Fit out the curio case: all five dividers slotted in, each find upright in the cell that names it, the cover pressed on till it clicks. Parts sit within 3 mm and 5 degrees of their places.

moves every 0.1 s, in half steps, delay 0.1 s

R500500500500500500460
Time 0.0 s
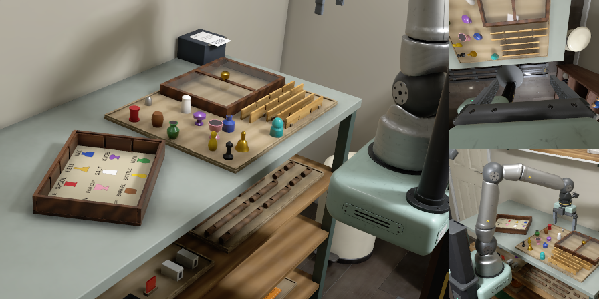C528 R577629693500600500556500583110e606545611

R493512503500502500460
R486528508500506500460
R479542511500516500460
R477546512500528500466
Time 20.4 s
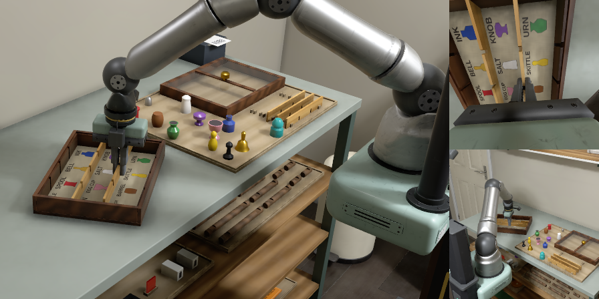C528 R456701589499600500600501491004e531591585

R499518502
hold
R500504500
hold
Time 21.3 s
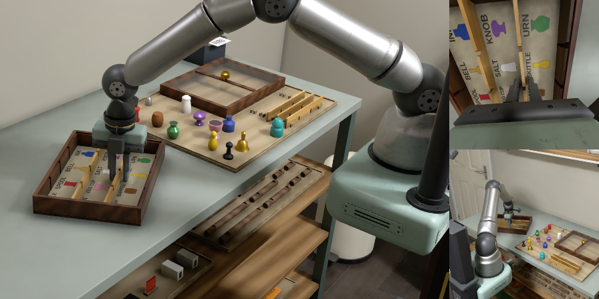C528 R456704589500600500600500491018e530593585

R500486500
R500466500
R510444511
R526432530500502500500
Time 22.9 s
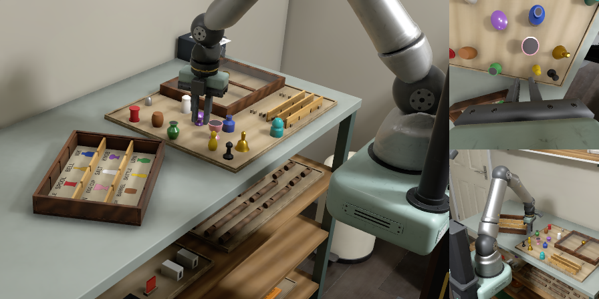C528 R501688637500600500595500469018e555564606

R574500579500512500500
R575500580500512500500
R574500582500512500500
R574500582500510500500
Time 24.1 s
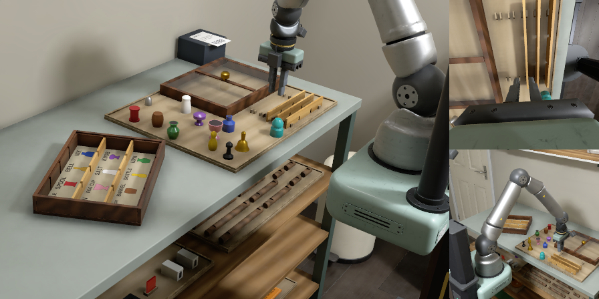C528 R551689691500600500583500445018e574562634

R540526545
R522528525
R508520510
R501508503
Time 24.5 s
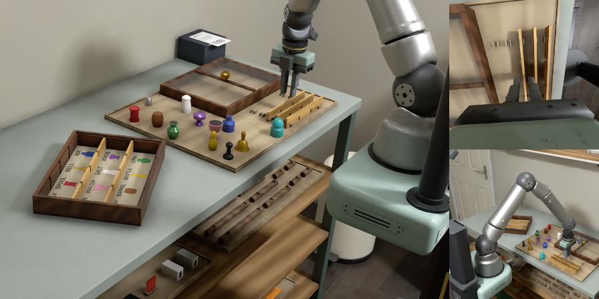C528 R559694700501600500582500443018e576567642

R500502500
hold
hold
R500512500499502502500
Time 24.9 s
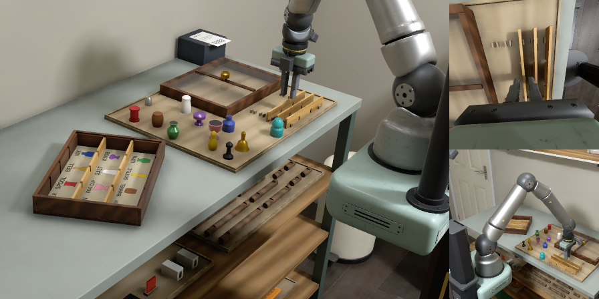C528 R559695700501600500582500443018e575567643

R500526500
R500536500
R498538499
R500530500
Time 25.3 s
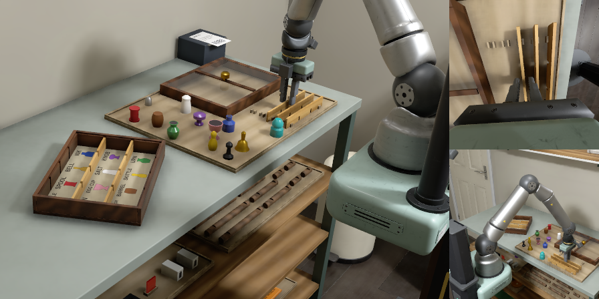C528 R559701700500600500582500443018e574570646

R500520500
R500508500
hold
hold
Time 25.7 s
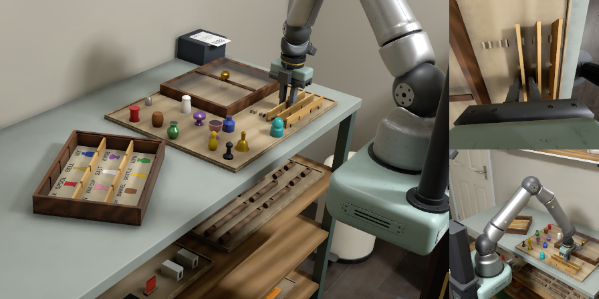C528 R559704700500600500582500442018e573573648

R500500500500502500482
hold
hold
hold
R500488500
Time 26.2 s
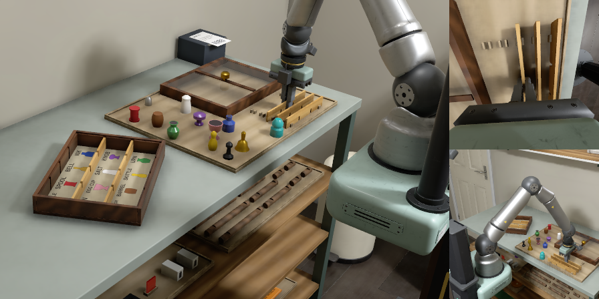C528 R559704700500600500581500442004e573573648

R500466500
R496442495
R489420487498500499500
R471422466498496499500
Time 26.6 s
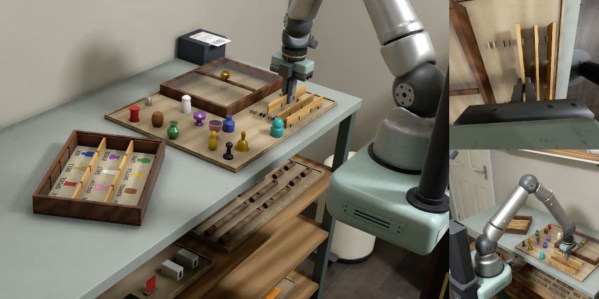C528 R558697699500600500581500442004e575568644

R449446441500490500500
R437472427500482500500
R435488426500472500500
R436498429498466499500
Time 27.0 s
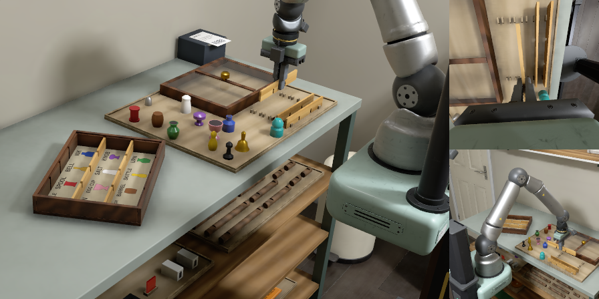C528 R550685690500600500584500446004e575560632

R437500430498464499500
R438500428499462502500
R440500429499462502500
R439500431500464500500
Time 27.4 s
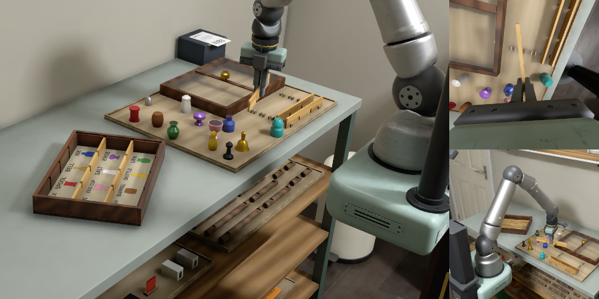C528 R534684672500600500597500474004e572559624

R437500430500464500500
R437500430500462500500
R437500430500462500500
R439500431499464502500
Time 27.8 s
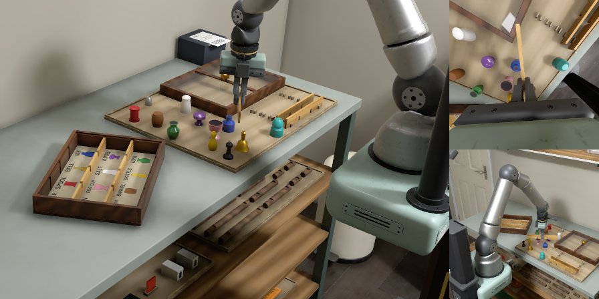C528 R521684657500600500600500502004e568559619

R439500431499464502500
R439500431500462500500
R437500430500462500500
R437500430500464500500
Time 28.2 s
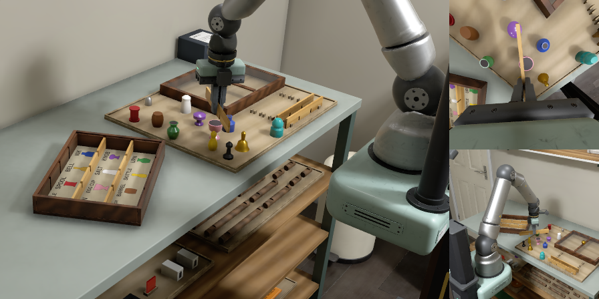C528 R508684643500600500596500527004e563560614

R439500431500464500500
R440500429500462500500
R438500428499462502500
R437500430499464502500
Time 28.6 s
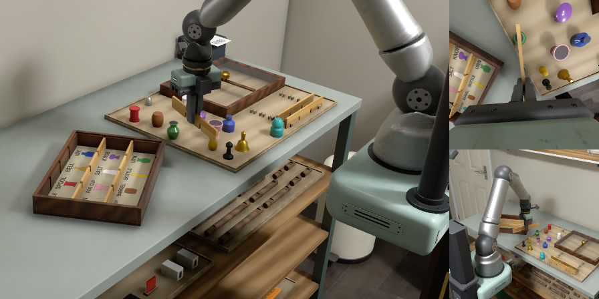C528 R493684625501600500582500557004e557564609

R439500431500464500500
R439500431500462500500
R439502431500462500500
R439502431500464500500
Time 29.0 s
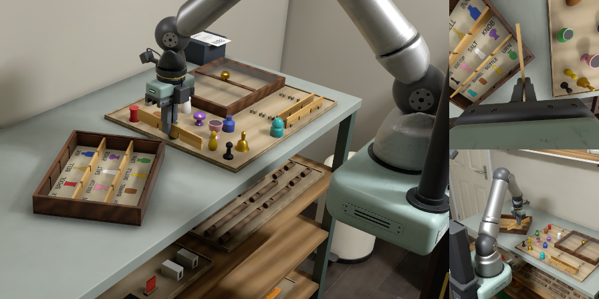C528 R479684610501600500563500578004e549569605

R437500430499464502500
R437500430499464502500
R439500431500464500500
R438502428500462500500
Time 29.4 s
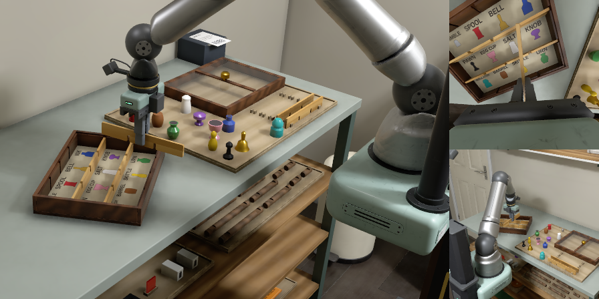C528 R465684594501600500538500592004e541577600

R437504427499464502500
R441510432499472502500
R447518440500482500500
R461524456
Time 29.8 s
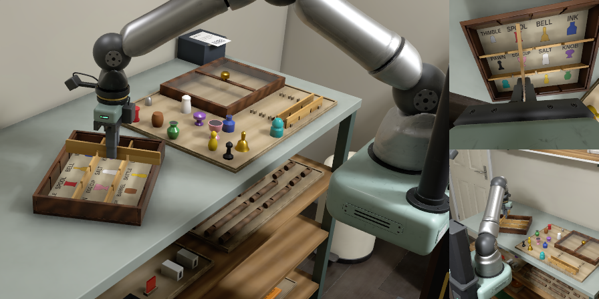C528 R452685578501600500513500599004e532589594

R478526475501498503500
R492520490
R498508499500500500500
R500502500
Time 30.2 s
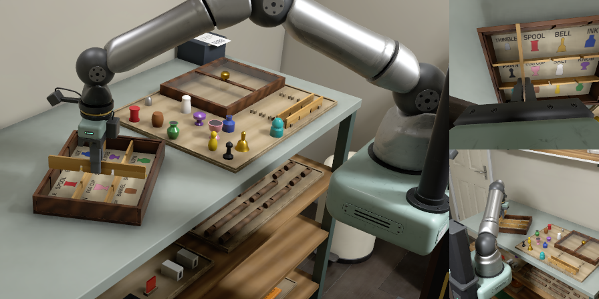C528 R446690572500600500509500600004e528597589

hold
hold
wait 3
R498516499
R498530499
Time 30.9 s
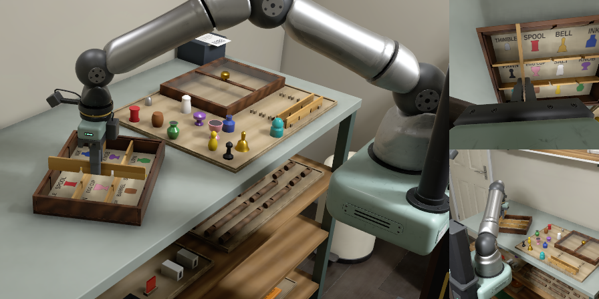C528 R446691572501600500509500600004e527598589

R498532499
R500524500
R500522500
R500526500
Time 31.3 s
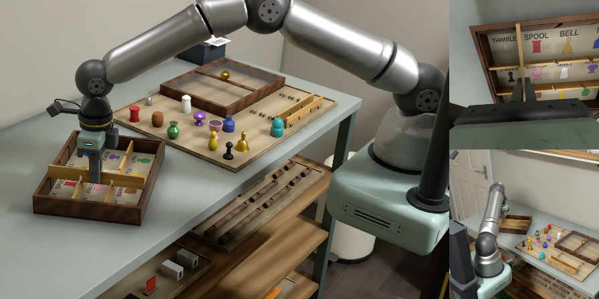C528 R446696572500600500509500600004e526601589

R500524500
R500522500
R500520500
R500518500
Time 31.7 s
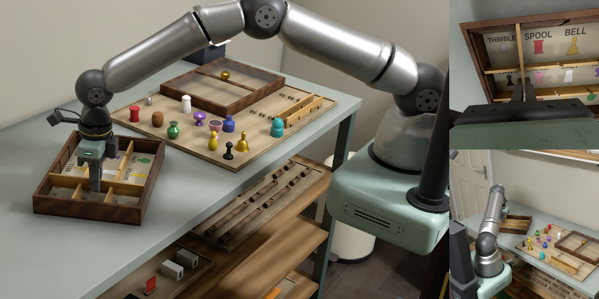C528 R446702572501600500509500600004e525604589

R500510500
hold
hold
R500502500499500502514
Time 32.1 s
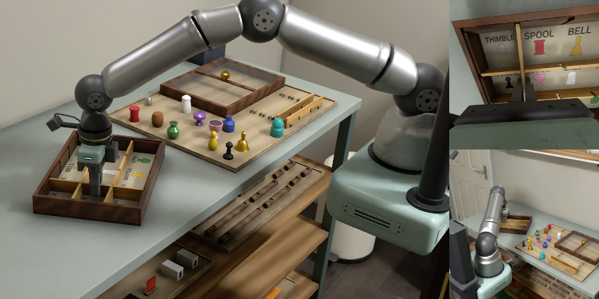C528 R446704572501600500509500600004e524605589

hold
hold
hold
R499488502
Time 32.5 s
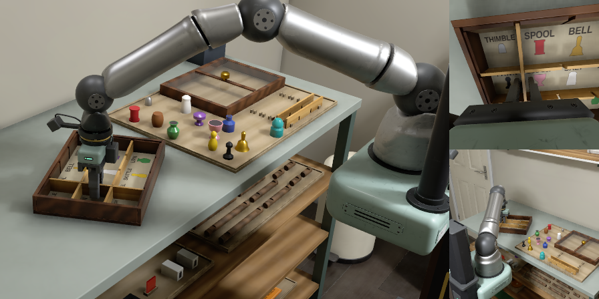C528 R446704572501600500509500600018e524605589

R499466502e505484508
R508444510500498500500e515462514
R524430526500496500500e529438522
R545438546500492500500e538424534
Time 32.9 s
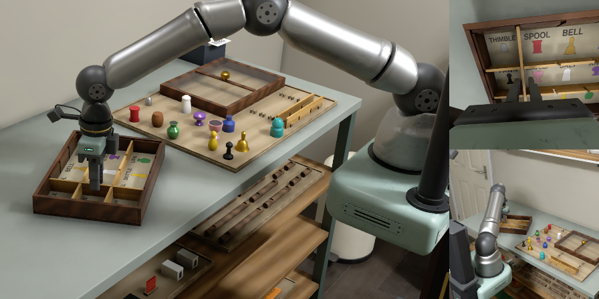C528 R446697573500600500509500600018e526600591

R561462565501486498500e545424546
R571484576501482498500
R575496578500480500500
R575498578500480500500
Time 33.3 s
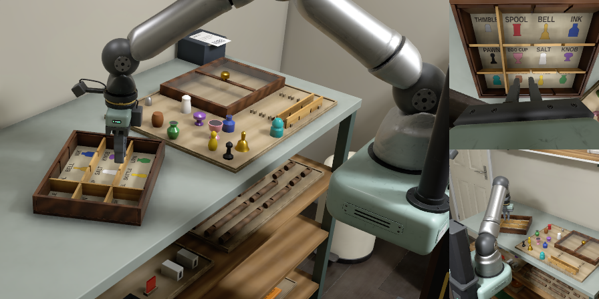C528 R459688586500600500499500600018e535584600

R575500578500480500500
R575500578498480499500
R575500578499480497500
R575500578501480498500
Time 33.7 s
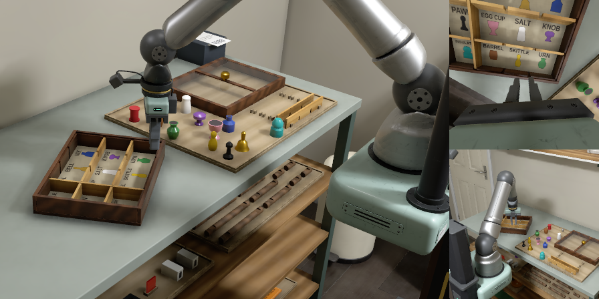C528 R476688603500600500483500599018e546573610

R575500578500480500500
R575500578500480500500
R574500579501480498500
R575498578501480498500
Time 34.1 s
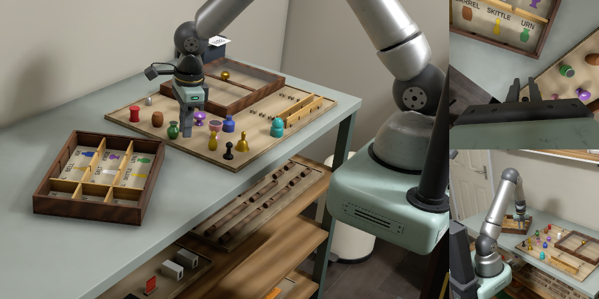C528 R492688620500600500468500595018e557566620

R575500578500480500500
R575500578500480500500
R574500579500480500500
R575500578498480499500
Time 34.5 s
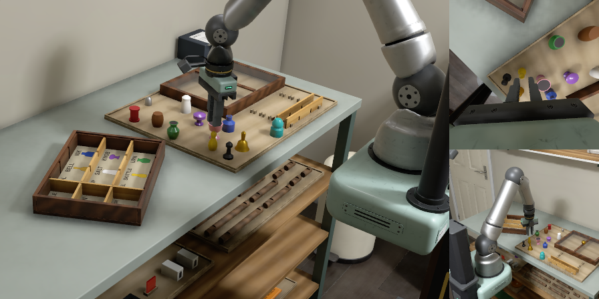C528 R507688635500600500455500590018e569562628

R575500578498480499500
R574500579500480500500
R574500579501480498500
R575500578501480498500
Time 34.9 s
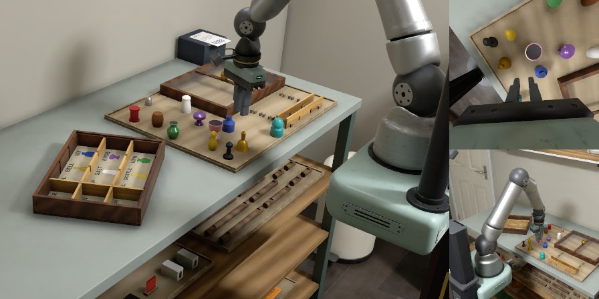C528 R526688655500600499440500580018e580560635

R575500578500480500500
R575500578500480500500
R575500578500480500500
R573502577500480500500
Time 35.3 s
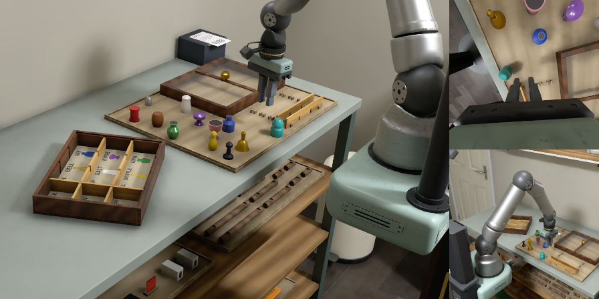C528 R543688672500600499428501570018e592560642

R574504579500482500500
R566512572500484500500e547518535
R557520560503490499500e538522534
R540526543503494499500e520520528
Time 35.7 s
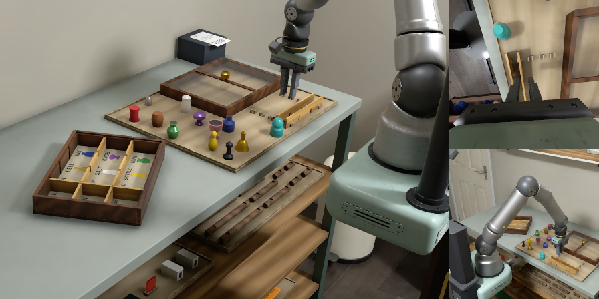C528 R559689689500600499419501559018e603563650

R522526522
R509520508500500500500
hold
hold
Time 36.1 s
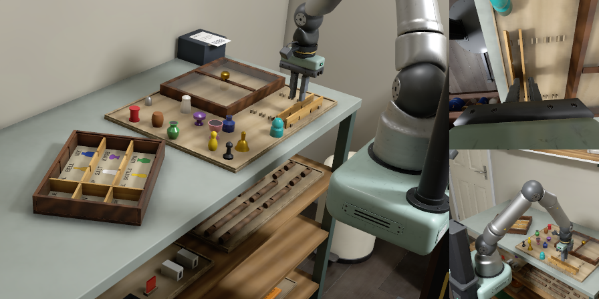C528 R565695695500600500418500557018e606567655

hold
R499512502
R498526503
R499534502
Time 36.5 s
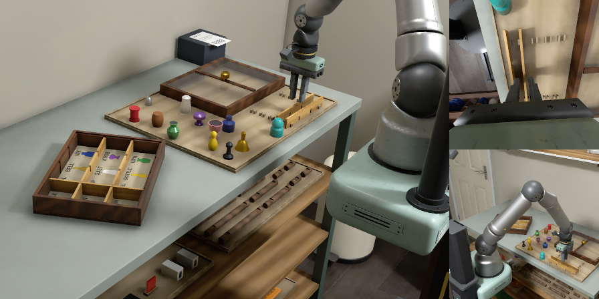C528 R565696695500600500418500557018e605567655

R500536500
R500530500
R500520500
R500508500
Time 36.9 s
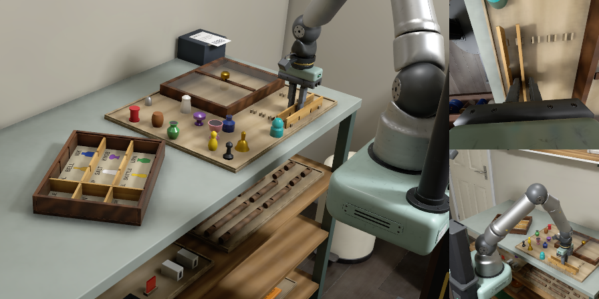C528 R564703696500600500418500557018e603571659

hold
hold
R500500500500500500482
hold
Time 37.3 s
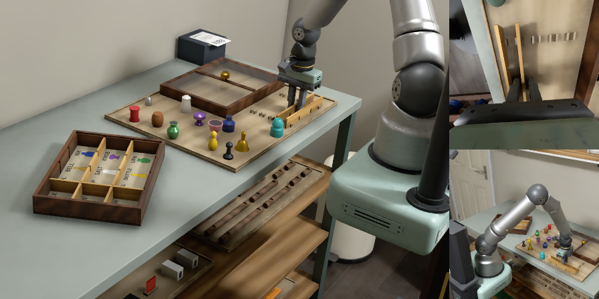C528 R564704696500600500418500557018e602572660

hold
hold
R500488500
R500466500
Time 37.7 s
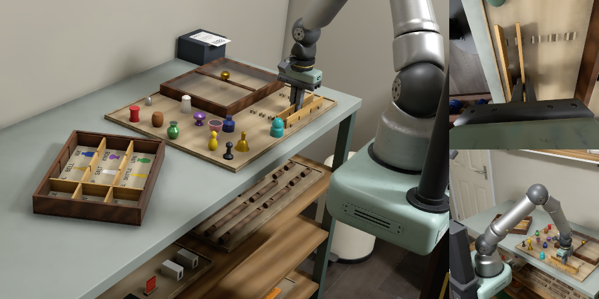C528 R564704696500600500418500557004e602572660

R496440495
R487420487
R466424470500502500500
R441448446498506499500
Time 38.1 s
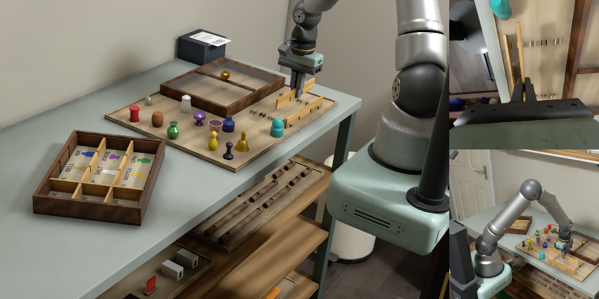C528 R562690694500600500418500557004e605565653

R425474431498510499500
R420490427500518500500
R420496427500522500500
R419500426500522500500
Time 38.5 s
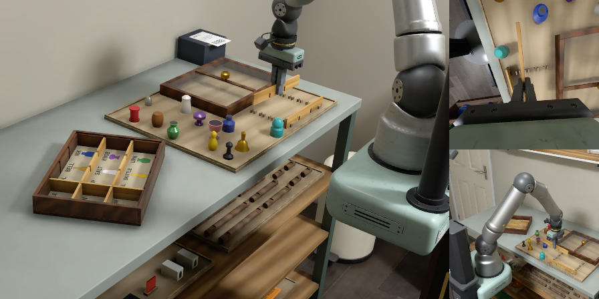C528 R546684679500600500425500566004e598560644

R420500427500524500500
R420500427499524502500
R419500428499524502500
R418500427500524500500
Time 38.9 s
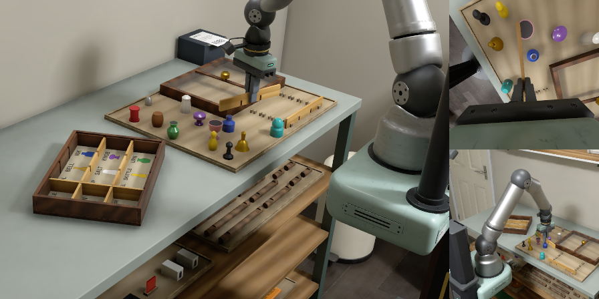C528 R530684664500600500436500577004e586560638

R419500426500524500500
R420500427500522500500
R420500427500522500500
R419500426499524502500
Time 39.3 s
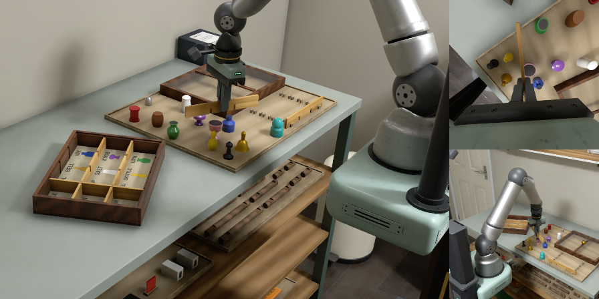C528 R510684646500600500453500588004e573562632

R419500426499524502500
R419500428500524500500
R420500427500524500500
R420500427500522500500
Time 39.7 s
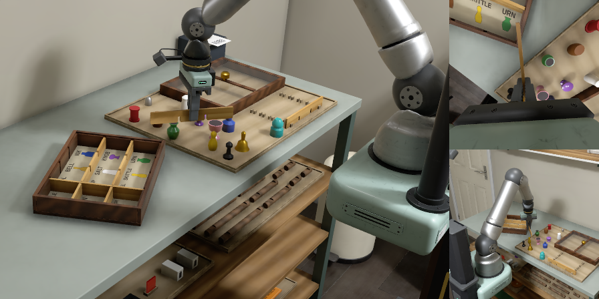C528 R492684630500600500470501596004e561566625

R419500428499522502500
R419500426499524502500
R420500427502524501500
R420500427502524501500
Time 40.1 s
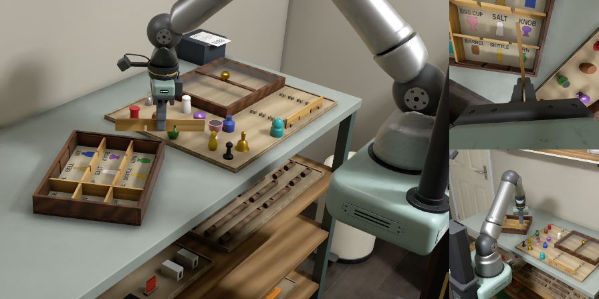C528 R474684613500600499488501599004e549572617

R420502427500522500500
R419504428499522502500
R426510432499518502500
R439518442500510500500
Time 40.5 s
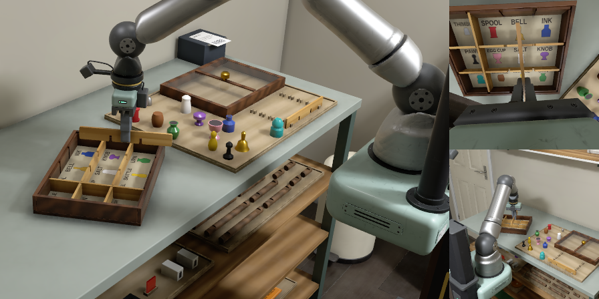C528 R456685597500600499506501600004e537583606

R455524459500506500500
R474526477
R489520491
hold
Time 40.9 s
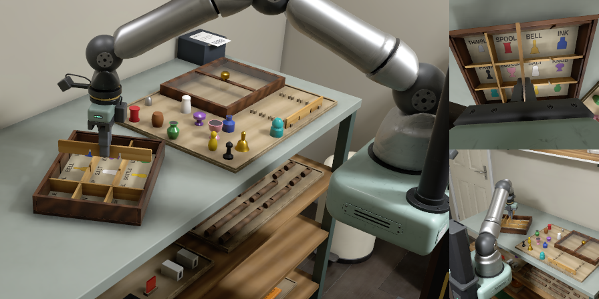C528 R448690589500600499509501600004e529594600

hold
hold
hold
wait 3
R501516498502500501500
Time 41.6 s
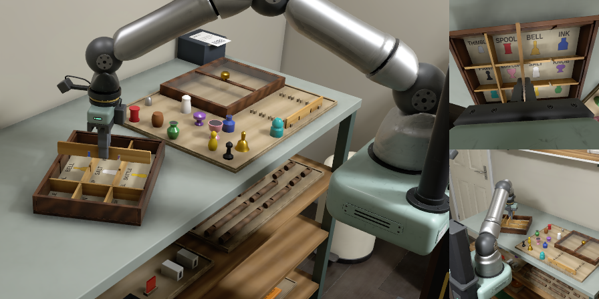C528 R447691589500600499509501600004e529595600

R502530497
R502532497503500499500
R500524500
R500522500
